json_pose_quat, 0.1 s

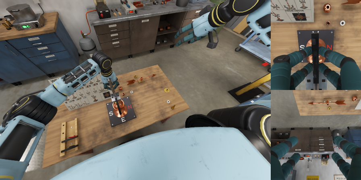R 454 -399 552, 62 0 -79, 0 100 0, 65, tips 19 -41 131, 19 41 131, -19 40 131, -19 -40 131. L 500 4 287, 5 0 -100, -1 -100 0, 6, tips 19 10 130, 19 -12 130, -19 -11 130, -19 11 130. Base. Camera 119 -26 783, 51 -18 -84, -34 -94 0
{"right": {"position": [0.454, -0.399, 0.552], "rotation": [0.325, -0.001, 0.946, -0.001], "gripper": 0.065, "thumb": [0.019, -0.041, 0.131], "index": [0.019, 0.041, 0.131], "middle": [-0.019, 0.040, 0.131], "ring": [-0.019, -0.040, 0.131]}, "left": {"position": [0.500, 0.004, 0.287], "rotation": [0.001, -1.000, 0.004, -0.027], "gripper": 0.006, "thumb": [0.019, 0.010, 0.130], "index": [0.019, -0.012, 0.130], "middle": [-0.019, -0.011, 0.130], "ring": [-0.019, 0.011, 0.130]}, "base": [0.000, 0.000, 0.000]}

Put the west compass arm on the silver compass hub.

{"right": {"index": [0.019, 0.041, 0.130]}, "left": {"position": [0.500, 0.004, 0.280], "rotation": [0.001, -1.000, 0.004, -0.014], "gripper": 0.000, "thumb": [0.019, -0.008, 0.121], "index": [0.019, 0.017, 0.112], "middle": [-0.019, 0.018, 0.112], "ring": [-0.019, -0.016, 0.113]}}
